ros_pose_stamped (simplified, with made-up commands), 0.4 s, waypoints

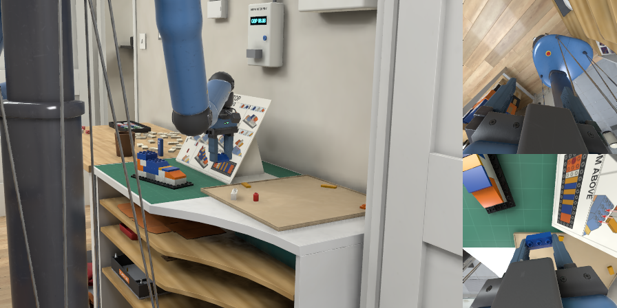R 522 -149 98, 1 0 -100, 88 -48 0, 47. L 134 225 100, -9 -1 -100, 0 -100 1, 94. Base. Camera -1096 -796 451, 92 35 -19, 36 -93 1
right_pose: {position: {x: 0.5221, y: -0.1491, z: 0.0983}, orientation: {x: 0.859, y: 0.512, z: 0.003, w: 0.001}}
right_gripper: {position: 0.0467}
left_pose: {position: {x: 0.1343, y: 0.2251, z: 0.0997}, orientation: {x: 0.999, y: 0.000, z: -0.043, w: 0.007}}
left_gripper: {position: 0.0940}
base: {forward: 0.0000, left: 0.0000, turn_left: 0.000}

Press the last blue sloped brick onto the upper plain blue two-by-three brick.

right_pose: {position: {x: 0.5273, y: 0.0000, z: 0.1102}, orientation: {x: 0.846, y: 0.534, z: 0.002, w: -0.002}}
right_gripper: {position: 0.0368}
left_pose: {position: {x: 0.1344, y: 0.2251, z: 0.0997}, orientation: {x: 0.999, y: 0.000, z: -0.043, w: 0.007}}
base: {forward: 0.0000, left: 0.0001, turn_left: 0.000}
